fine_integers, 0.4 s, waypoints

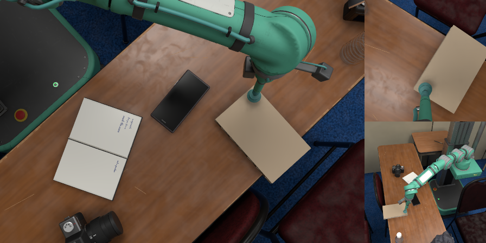R 456 -696 34, -3 -13 -99, -76 -64 11, 0. Camera 227 -681 898, 8 6 -100, 73 -68 1
45641,-69619,3405,27335,-12661,370,0

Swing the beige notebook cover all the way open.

45726,-69719,1529,27324,-12714,150,0
